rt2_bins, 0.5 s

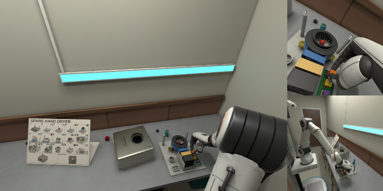R 476 -325 63, 2 12 -99, 99 -16 0, 1, tips 21 50 176, 23 80 178, 9 64 89, -15 61 79, -31 59 72. Base. Camera 29 133 776, 86 -21 -47, -24 -97 0

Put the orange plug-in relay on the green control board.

0 128 129 122 128 128 128 255 129 138 124 130 119 124 128 128 129 128 128 129 128 128 128 128 128 128
